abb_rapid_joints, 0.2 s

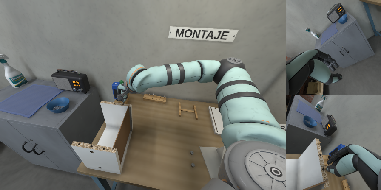R joints 86 72 -74 123 79 -78 97, 493 -172 238, 11 5 -99, 99 9 11, 1, tips 13 33 104, 20 48 105, 5 46 104. L joints 58 112 -76 67 -51 70 99, 372 657 247, -1 1 -100, -95 32 1, 16, tips 12 -25 105, 20 -54 105, 5 -54 105. Torso joints 321. Base. Head -30 35. Camera 97 -42 584, 68 -41 -61, -50 -87 3
T_ROB_R: MoveAbsJ [85.5,72.0,-74.4,122.6,78.9,-78.1,97.1], vmax, fine, tool0;
T_ROB_R: g_MoveTo 0.8;
T_ROB_R: Set_thumb [13.0,33.5,103.9];
T_ROB_R: Set_index [20.1,47.6,105.0];
T_ROB_R: Set_middle [5.5,46.2,104.4];
T_ROB_L: MoveAbsJ [58.0,111.7,-76.1,66.8,-50.9,69.7,98.6], vmax, fine, tool0;
T_ROB_L: g_MoveTo 16.2;
T_ROB_L: Set_thumb [12.4,-24.8,104.8];
T_ROB_L: Set_index [19.9,-53.6,105.2];
T_ROB_L: Set_middle [5.3,-53.7,105.5];
Set_torso [320.8];
Set_base [0.0,0.0,0.0];
Set_head [-29.9,35.1];

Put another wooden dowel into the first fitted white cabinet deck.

T_ROB_R: MoveAbsJ [85.3,71.8,-74.4,122.7,78.4,-78.0,97.3], vmax, fine, tool0;
T_ROB_R: g_MoveTo 0.0;
T_ROB_R: Set_thumb [14.0,36.5,102.9];
T_ROB_R: Set_index [19.6,46.0,104.3];
T_ROB_R: Set_middle [5.4,45.6,104.5];
T_ROB_L: g_MoveTo 16.1;
T_ROB_L: Set_thumb [12.6,-24.8,104.8];
T_ROB_L: Set_index [19.9,-54.1,105.1];
T_ROB_L: Set_middle [5.3,-54.2,105.5];
Set_base [0.1,0.0,0.0];
Set_head [-29.8,35.0];
